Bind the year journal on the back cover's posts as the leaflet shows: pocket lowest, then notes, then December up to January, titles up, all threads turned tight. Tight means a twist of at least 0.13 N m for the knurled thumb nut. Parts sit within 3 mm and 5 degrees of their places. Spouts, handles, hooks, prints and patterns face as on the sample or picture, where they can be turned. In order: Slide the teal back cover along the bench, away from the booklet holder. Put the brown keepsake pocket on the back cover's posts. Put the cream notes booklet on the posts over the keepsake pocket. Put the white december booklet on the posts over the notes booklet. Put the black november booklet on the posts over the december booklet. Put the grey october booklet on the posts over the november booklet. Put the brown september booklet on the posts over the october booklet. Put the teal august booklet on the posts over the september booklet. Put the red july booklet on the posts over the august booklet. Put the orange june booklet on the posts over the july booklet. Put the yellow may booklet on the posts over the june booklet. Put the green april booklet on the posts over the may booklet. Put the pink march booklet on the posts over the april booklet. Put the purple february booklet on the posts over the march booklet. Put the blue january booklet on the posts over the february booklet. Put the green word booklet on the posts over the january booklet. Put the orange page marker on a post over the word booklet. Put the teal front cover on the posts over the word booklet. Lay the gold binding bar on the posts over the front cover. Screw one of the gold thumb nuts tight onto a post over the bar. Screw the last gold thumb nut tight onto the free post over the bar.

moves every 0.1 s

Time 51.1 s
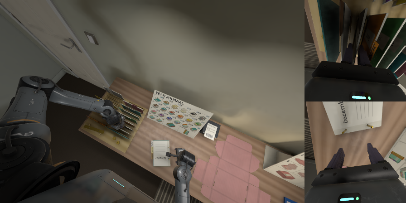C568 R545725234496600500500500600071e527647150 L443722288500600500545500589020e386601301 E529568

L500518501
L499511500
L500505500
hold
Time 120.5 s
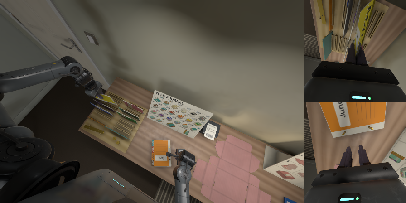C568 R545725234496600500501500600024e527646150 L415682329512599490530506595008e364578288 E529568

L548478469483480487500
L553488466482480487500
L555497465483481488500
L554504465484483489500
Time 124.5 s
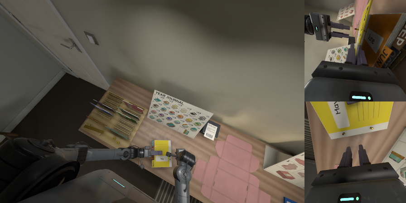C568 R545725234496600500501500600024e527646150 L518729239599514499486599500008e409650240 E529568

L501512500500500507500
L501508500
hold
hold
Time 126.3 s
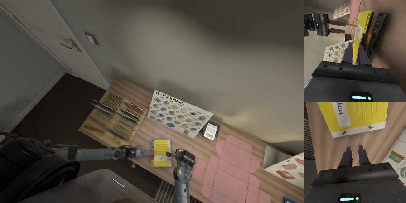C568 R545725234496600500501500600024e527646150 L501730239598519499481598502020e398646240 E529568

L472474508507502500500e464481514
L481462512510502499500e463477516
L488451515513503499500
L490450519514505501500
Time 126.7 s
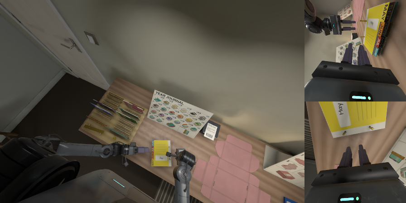C568 R545725234496600500501500600024e527646150 L494712245598519498481596519020e382635248 E529568

L488456524515508506500
L483466529516513512500
L477477535518518518500
L472486539520522522500
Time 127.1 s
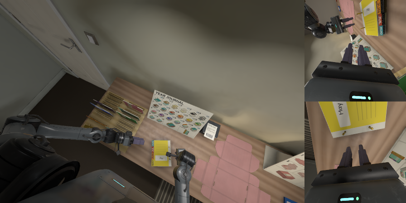C568 R545725234496600500501500600024e527646150 L485699259589543485469582549020e369618266 E529568

L468491540520526524500
L466493542521528524500
L465493545522530524500
L464493545523532523500
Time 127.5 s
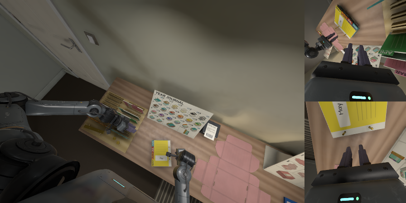C568 R545725234496600500501500600024e527646150 L469695278557578473475548584020e368601283 E529568

L465492546523533522500
L466496545523533522500
L470504542523535520500
L476514534520534518500
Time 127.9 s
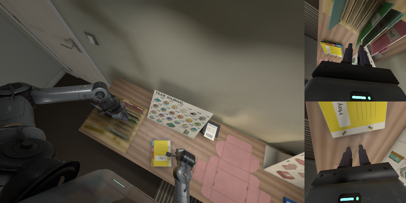C568 R545725234496600500501500600024e527646150 L455695297518597486514512598020e374599292 E529568

L483525525517531515500
L489533515513524511500
L494537508508516508500
L498539503504508504500
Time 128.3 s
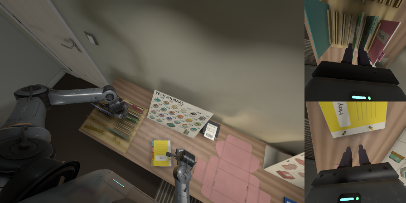C568 R545725234496600500501500600024e527646150 L450709304501600500544500590020e382607294 E529568

L501538500
L500535499e510514498
L501531500500500500500
L501523500
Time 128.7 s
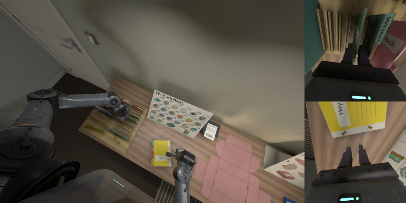C568 R545725234496600500501500600024e527646150 L450724304500600500545500589020e386614293 E529568

L500515499
L500508500
L500503500
hold
hold
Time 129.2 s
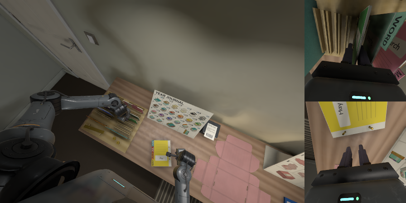C568 R545725234496600500501500600024e527646150 L450727303500600500545500589020e388616292 E529568

L500500500500500500493
hold
hold
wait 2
L500500500500500500495
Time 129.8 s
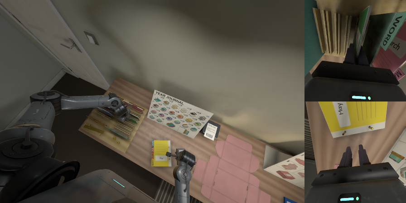C568 R545725234496600500501500600024e527646150 L450727303500600500545500589013e388616292 E529568

hold
L500500500500500500497
hold
hold
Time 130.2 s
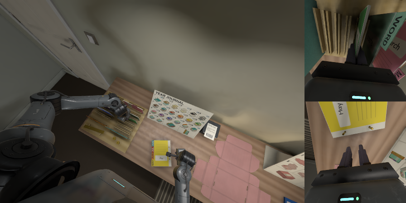C568 R545725234496600500501500600024e527646150 L450727303500600500545500589008e388616292 E529568

L500497500
L500490500
L500479501
L500466500
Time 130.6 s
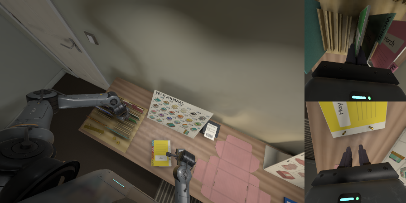C568 R545725234496600500501500600024e527646150 L450720303500600500545500589008e386614293 E529568

L500454500
L500446501
L502444499499499499500
L504445497497496498500
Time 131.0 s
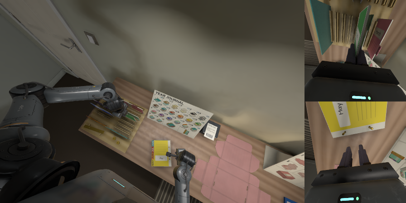C568 R545725234496600500501500600024e527646150 L451696303502600500544499590008e381604295 E529568

L510449493492490494500
L518456489487484489500
L527468483481478485500
L537482478477473483500
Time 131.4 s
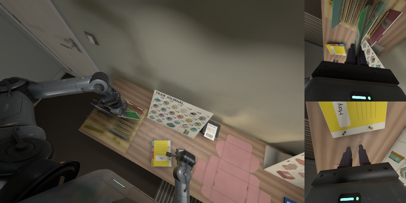C568 R545725234496600500501500600024e527646150 L460679297522596481519515597008e376596295 E529568

L545496475474471482500
L549508473474471482500e500513492
L551516472474473483500
L550521472474475484500
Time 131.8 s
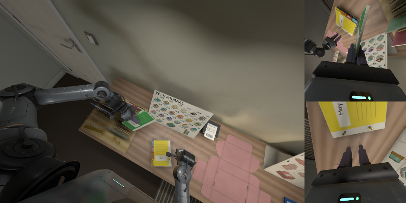C568 R545725234496600500501500600024e527646150 L481684285556575464488551585008e376602292 E529568

L545524469475475485500
L538526466477475486500
L530528461478475488500
L522529458480476491500
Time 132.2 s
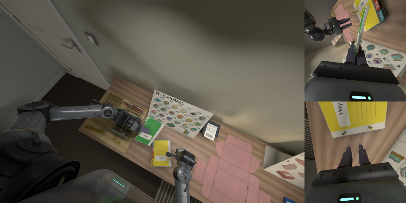C568 R545725234496600500501500600024e527647150 L496695270581549467474579555008e378618280 E529568

L516530455481476492500
L514530454481477491500
L513531454481478491500
L514531456482479490500
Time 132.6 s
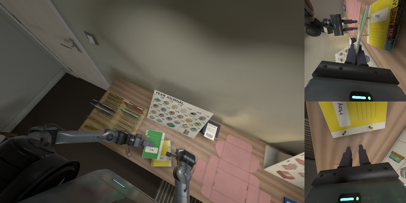C568 R545725234496600500501500600024e527646150 L503708250594531485472594520008e380632259 E529568

L515529462485483490500
L516527471489487490500
L517523482493492490500
L516519490496496491500
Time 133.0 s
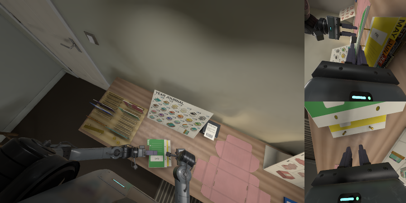C568 R545725234496600500501500600024e527646150 L510719239599514498486599501008e393643240 E529568

L514514497498498493500
L510509499500500496500
L505505500
L501502500500500500500
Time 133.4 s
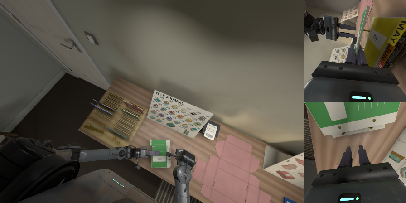C568 R545725234496600500501500600024e527646150 L514723238600508499492600500008e402647238 E529568

L500501500
hold
hold
hold
L505500500
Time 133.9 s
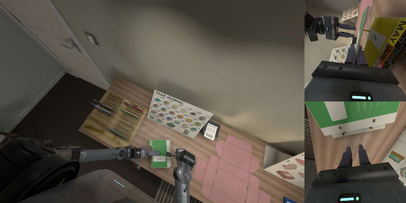C568 R545725234496600500501500600024e527646150 L514723238600509499491600500008e402647238 E529568

L510500500
L512501499
L509502499
L504503500
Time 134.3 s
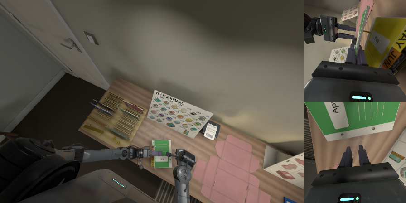C568 R545725234496600500501500600024e527646150 L518724238600508499492600500008e406648238 E529568

L501504500
L500506500
L500508500
L500510500500500503500
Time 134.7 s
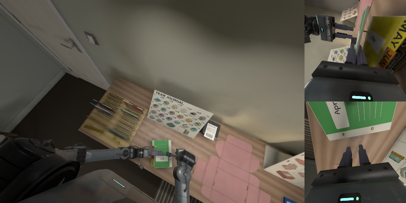C568 R545725234496600500501500600024e527646150 L518727238600509499491600500008e408649238 E529568

L500511500500500506500
L501511500500500507500
L501510500500500507500
L501506500
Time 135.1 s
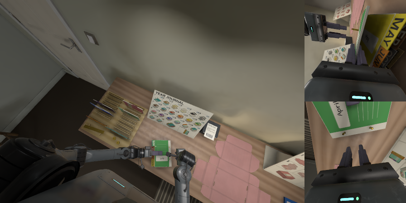C568 R545725234496600500501500600024e527646150 L519731238598519499481598500008e409649238 E529568

hold
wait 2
L500500500500500500512
hold
hold
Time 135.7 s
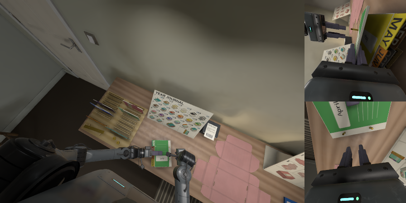C568 R545725234496600500501500600024e527646150 L519731238598519499481598500009e409649238 E529568

hold
hold
hold
L497499500
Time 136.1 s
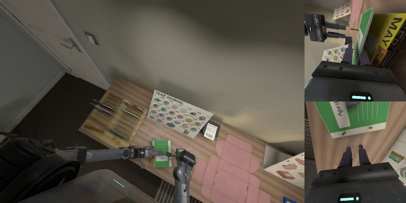C568 R545725234496600500501500600024e527646150 L519731238598519499481598500020e409649238 E529568

L492499500
L484500500
L474501500
L467499501
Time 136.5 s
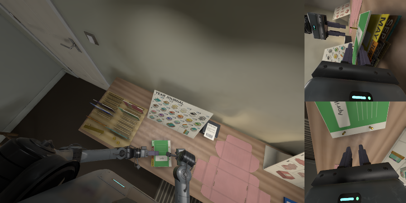C568 R545725234496600500501500600024e527646150 L510731238598519499481598500020e404648238 E529568

L463495502501501500500e472489506
L465486506504501500500e467485509
L472475509507501499500
L481463512510502499500
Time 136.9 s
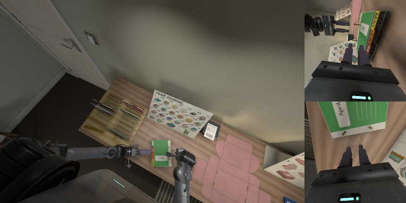C568 R545725234496600500501500600024e527646150 L496723241598519498481598508020e390641241 E529568

L489453517513503499500
L491451522513506501500
L490457527512510504500
L488467534511515509500
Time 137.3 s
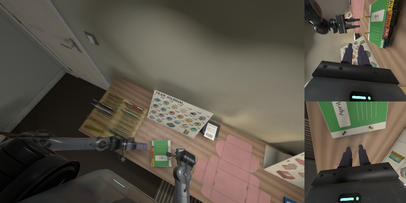C568 R545725234496600500501500600024e527646150 L491703252596525491479593529020e374628252 E529568

L485478541509521514500
L482487546509526518500
L480492550511528520500
L478494552513529521500
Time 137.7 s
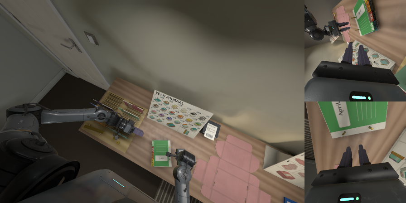C568 R545725234496600500501500600024e527646150 L483697272576553463471579554020e372614276 E529568

L476495554514530520500
L476494556516530519500
L477493557518531517500
L477493557519531515500
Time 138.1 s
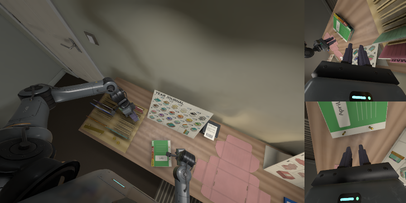C568 R545725234496600500501500600024e527646150 L472694297538580455484554583020e384609295 E529568

L478494557521531512500e532479536
L480500553525530509500e524473531
L483508549529530506500e513481518
L488518538527529505500e509494508
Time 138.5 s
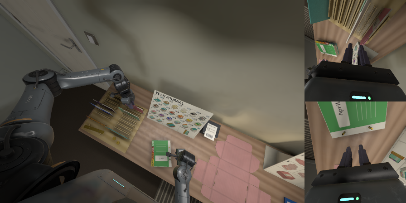C568 R545725234496600500501500600024e527647150 L464696319512597479521518596020e394600307 E529568

L492527527523525506500
L496532517518519506500
L498535509511512505500
L499537504505506504500
